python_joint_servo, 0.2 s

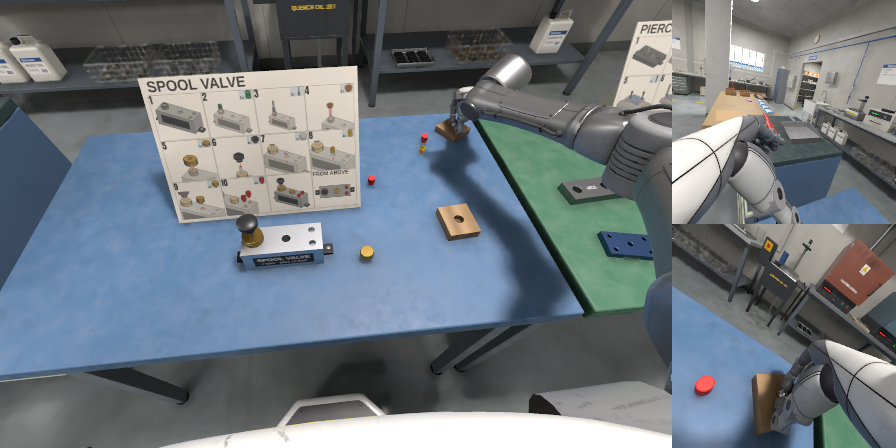R joints 62 52 -73 62 61 -39 40, 837 -421 23, 3 0 -100, 100 -7 3, 2, tips 18 38 122, 19 65 123, 7 47 76, -11 43 68. L joints -29 80 58 144 -135 98 -58, 412 514 330, 75 6 -66, -7 -98 -18, 104, tips 9 10 133, 25 -112 135, 6 -113 135, -11 -113 131. Torso joints 737. Base. Head -6 54. Camera 127 -7 576, 58 -6 -81, -10 -100 0
right.servo_j([1.080, 0.904, -1.274, 1.076, 1.063, -0.689, 0.701])
right.gripper.move(0.002)
right.move_thumb(0.018, 0.038, 0.122)
right.move_index(0.019, 0.065, 0.123)
right.move_middle(0.007, 0.047, 0.076)
right.move_ring(-0.011, 0.043, 0.068)
left.servo_j([-0.507, 1.402, 1.019, 2.510, -2.356, 1.715, -1.005])
left.gripper.move(0.104)
left.move_thumb(0.009, 0.010, 0.133)
left.move_index(0.025, -0.112, 0.135)
left.move_middle(0.006, -0.113, 0.135)
left.move_ring(-0.011, -0.113, 0.131)
torso.move(0.737)
base.move(0.000, 0.000, 0.000)
head.move(-0.100, 0.942)

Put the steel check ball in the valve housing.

right.servo_j([1.087, 0.932, -1.265, 1.125, 1.054, -0.716, 0.720])
right.gripper.move(0.000)
right.move_thumb(0.018, 0.043, 0.120)
right.move_index(0.019, 0.061, 0.122)
right.move_middle(0.007, 0.047, 0.073)
right.move_ring(-0.011, 0.043, 0.065)
left.servo_j([-0.508, 1.400, 1.022, 2.511, -2.355, 1.716, -1.006])
head.move(-0.097, 0.941)
